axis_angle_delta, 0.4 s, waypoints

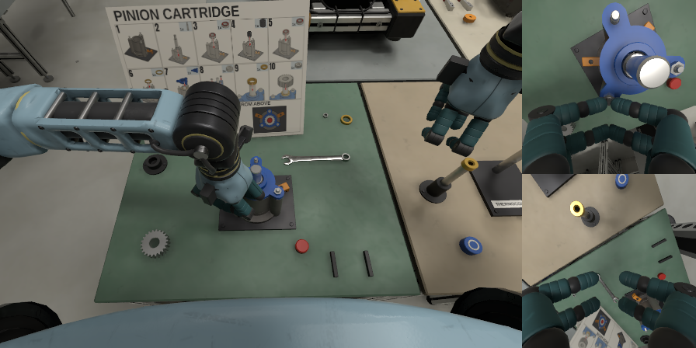R 371 -296 216, 1 1 -100, -86 51 0, 22, tips 19 -19 109, 19 19 109, -19 19 109, -19 -19 109. L 311 50 105, 0 0 -100, -46 -89 0, 3, tips 19 9 109, 19 -10 109, -19 -5 107, -19 5 107. Base. Camera 119 -3 544, 49 -1 -87, -3 -100 0

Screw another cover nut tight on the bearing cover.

right position: 0.0 -0.1 0.0; rotation: -0.79 0.12 -0.61 0.5; gripper: 2.1; thumb: 0.0 0.0 0.1; index: 0.0 0.0 0.0; middle: 0.0 0.0 0.0; ring: 0.0 0.0 0.0
left position: 1.5 1.0 0.0; rotation: 0.00 0.00 -1.00 57.8; gripper: 0.1; thumb: 0.0 -1.3 -1.0; index: 0.0 1.9 -1.6; middle: 0.0 1.4 -1.3; ring: 0.0 -1.4 -1.3
base: 0.0 0.0 0.0
